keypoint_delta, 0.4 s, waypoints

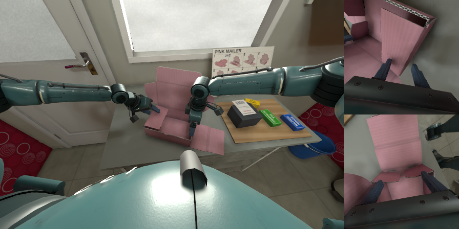R 101 444 330, 0 100 0, -26 0 -97, 102. L -101 448 416, 49 82 31, -87 44 22, 54. Base. Head 7 49. Camera 532, 0 75 66, 100 0 0

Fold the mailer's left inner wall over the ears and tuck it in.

R500511497502501502502499493 L531526493456498510444537513 B500500500 E501500
